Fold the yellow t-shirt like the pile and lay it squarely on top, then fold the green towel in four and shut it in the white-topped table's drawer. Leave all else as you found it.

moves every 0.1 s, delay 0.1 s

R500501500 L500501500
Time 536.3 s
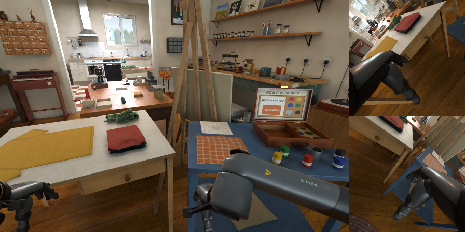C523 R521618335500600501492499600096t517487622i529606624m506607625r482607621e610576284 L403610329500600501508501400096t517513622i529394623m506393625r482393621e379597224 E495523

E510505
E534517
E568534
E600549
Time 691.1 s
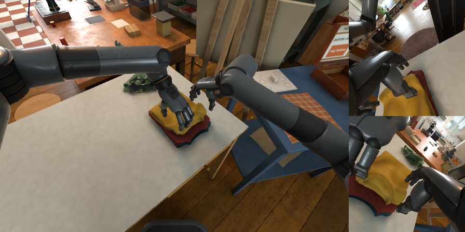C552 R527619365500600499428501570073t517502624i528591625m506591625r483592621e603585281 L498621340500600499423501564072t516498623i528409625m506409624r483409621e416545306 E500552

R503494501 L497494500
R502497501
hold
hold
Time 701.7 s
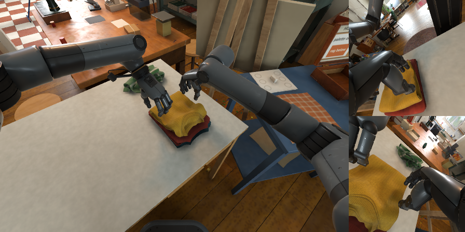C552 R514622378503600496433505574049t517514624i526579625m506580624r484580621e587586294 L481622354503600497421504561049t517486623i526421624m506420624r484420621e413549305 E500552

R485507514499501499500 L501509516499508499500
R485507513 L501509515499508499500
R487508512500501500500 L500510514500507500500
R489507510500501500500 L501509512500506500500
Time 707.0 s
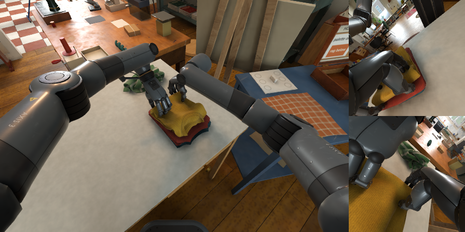C552 R502636389505600495433507574044t517516624i526576625m506576625r485576621e570586301 L481637366505600495433507574042t517483624i526424625m506424625r485424621e439563311 E500552

R502501499t500504500i499494500m500495500r501494500 L501501499t500496500i499506499m500506499r500505500
R502502499t500504500i499494500m500495500r501494500 L501502499t500496500i499506500m500506500r500505500
R502502498t500504500i499494500m500495500r501494500 L501502499t500496500m500505500r500505500
R502501498t500504500i499493500m500495500r501494500 L501501499t500496500i500504500m500505500r500505500
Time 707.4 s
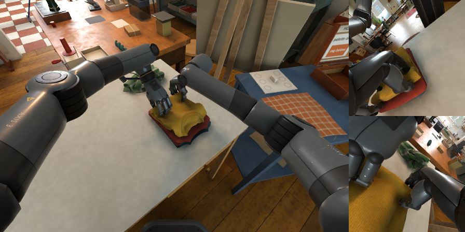C552 R503636388505600495433507574034t517520624i526570625m506570625r485569621e571587301 L482637365505600495433507574032t517479624i526430625m506430625r485429621e438563311 E500552

R502502498t500505500i499493500m500495500r501494499 L501501499t500495500i499506500m500506500r500505500
R502502499t500505500i499493499m500495500r501494499 L502502499t500495500i499506500m500506500r500505500
R502502499t500505500i499493499m500495500r501494500 L502502499t500495500i499506500m500506500r500505500
R502502498t500506500i499493500m500495500 L501502498t500495500i499507500m500506500r500505500
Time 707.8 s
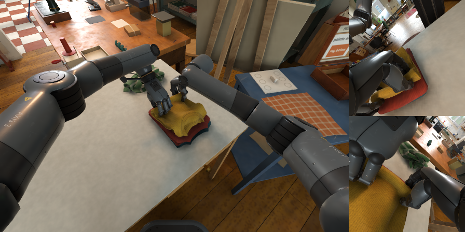C552 R503636388505600495433507574023t517524624i525562625m506565625r486562621e572587300 L483637365505600495433507574023t516475624i525435625m506435625r486435621e437562311 E500552

R503502498t500506500m500495500r500495500 L501502498t500494499i499508499m500506499r500505500
R503503498t500506500i499493500m500494500r501494500 L501502499t501494500i499508499m500507499r500505500
R502503498t500507500i499492499m500494500 L501502499t501494500i499508499m500506499r500505500
R502502498t500507499i499491498m500494499r500495500 L501502499i499507499m500505500r500505500
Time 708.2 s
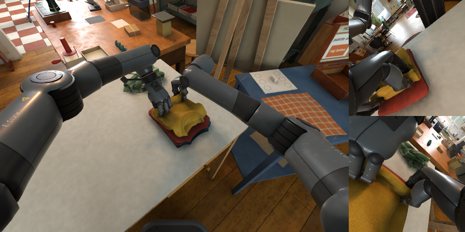C552 R504636387504600495433506574014t516528624i524557626m506559625r487555621e573587300 L483637364505600495433507574012t516470624i525441625m506442625r486441621e435562311 E500552

R503502498t501508499i499491498m500493499r501494500 L501502499t501493500i499507500m500506500r500505500
R503503498t501503499i500496499m500493499r501494500 L502502499t501497499i499508499r500505500
R503503499m500493499 Li499509498m500507499r500505500
Rt501509498i499493498m500497498 L501502499t501491498i499506498m500503498r501506500
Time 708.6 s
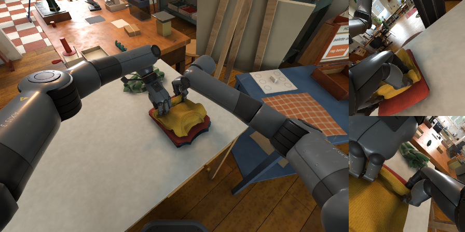C552 R504635386504600495433506574010t516528624i524554626m506555626r487549621e574588299 L484637363505600496433507574008t516470625i524446626m506445626r487447621e435562311 E500552

Rt501516496i499490496m500497497 Lt501484496i499508497m500504498
Rt502521494i499487495m500495497 Lt502477494i499510496m500504497
R502502500t502521494i499487495 Lt503476493i499510496m500505497
hold
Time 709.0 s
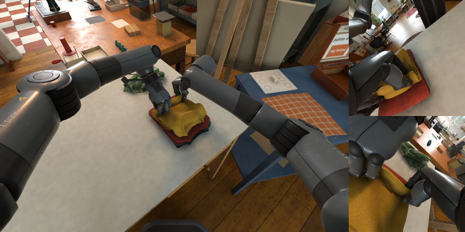C552 R505635386504600495433506574007t516531624i524554626m506555625r487547621e574588299 L484637363505600496433506574004t516470625i524450625m506447625r487451622e435562311 E500552

Rm500494497 Li499510496m500505498
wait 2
R501501500 L500500500
R501499500 L500499500m500506497
R502496500 L500496500
R502493499 L500493500
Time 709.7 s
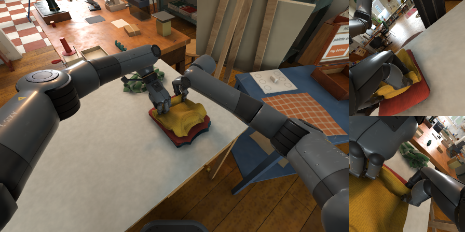C552 R505635386504600495433507574007t516531624i524553626m506555625r487547621e575587299 L484636363505600496433507574004t516469625i524450625m506447625r487451622e434561311 E500552

R501488499500501500500 L500488499500501500500
R501484499 L501485499
R501481498501501501500 L501482499501501501500
R501479497 L501480498
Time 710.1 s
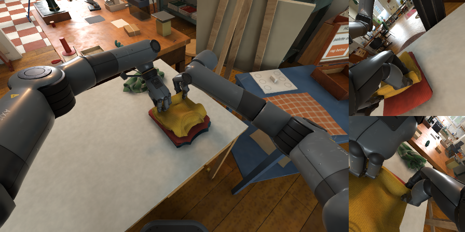C552 R505628385504600495434506575007t516531624i524553626m506555625r487547621e577586299 L484630363504600496434506575004t516469625i524450625m506447625r487451622e431558311 E500552

R502478496 L501478497
R502477496500501500500 L502478497500501500500e493485499
R503478496501501500500 L503478496
R505478495 L503479495500501501500
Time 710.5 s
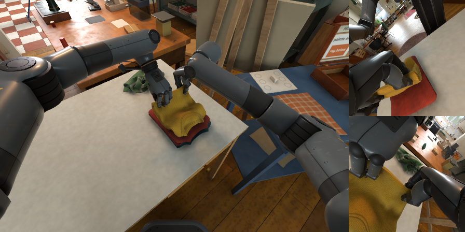C552 R506619383503600497435505575007t516531624i524553626m506555625r487547621e580584299 L485621361504600497434505575004t516469625i524450625m506447625r487451622e428553310 E500552

R505479493500501500500 L505479494
R506478493500501501500 L505479494501501501500
R507480493500501501500 L506479493
R507481492 L507480493500501500500
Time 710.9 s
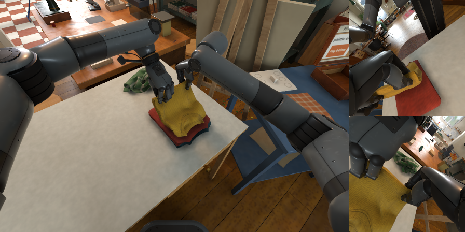C552 R509610380502600497436504576007t516531624i524553626m506555625r487547621e583582298 L487612359502600498435503576004t516469625i524450625m506447625r487451622e425548310 E500552

R507481491501501500500 L507481492500501500500e497489500
R507482490 L507482491e497487500
R509482489500501500500t503519494 L508482489500501501500
R510483488500501500500 L509483488
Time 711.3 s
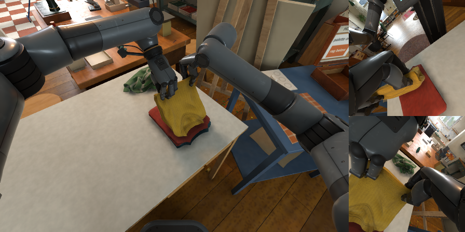C552 R512602376502600498437503577007t516531624i524553626m506555625r487547621e588581296 L490604355502600498436503577004t516469625i524450625m506447625r487451622e424544309 E500552

R511484488 L510483488500501500500
R510485486500501500500 L510485487501501500500
R510485486500501501500 L510486487
R511486486 L510486486
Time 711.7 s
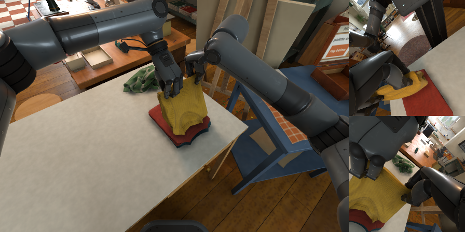C552 R517596370501600499438502578007t516531624i524553626m506555625r487547621e593580293 L495597349501600499437501578004t516469625i524450625m506447625r487451622e422540309 E500552

R511487486500501500500 L511486486500501501500
R511487486501501500500 L511487487
R510489487 L510489488500501500500e501491499
R509492489e511495493 L508491489
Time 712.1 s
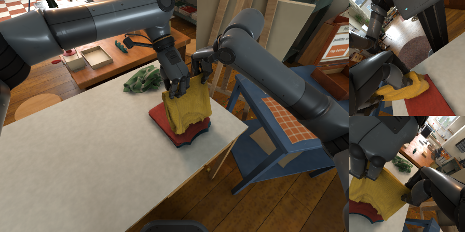C552 R521591365501600500439501579007t516531624i524553626m506555625r487547621e597579291 L499592344500600499438501579004t516469625i524450625m506447625r487451622e422538308 E500552

R507493492 L507494491500501500500
R505495493500501500500 L505495494
R503497495 L503497495
R502498497 L502498497
